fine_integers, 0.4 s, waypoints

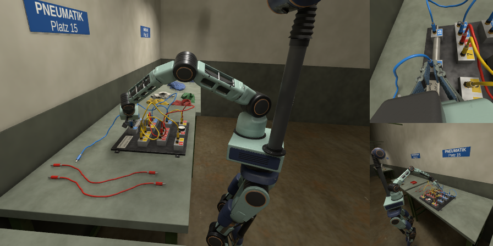R 712 13 962, 41 -58 -70, -83 -56 -1, 12. Base. Camera -15 942 1445, 35 -86 -38, -92 -39 4
71209,1253,96211,23093,-12292,9722,1218,0,0,0

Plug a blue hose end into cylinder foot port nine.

71163,1353,96608,23022,-12240,9803,2839,0,-10,-1
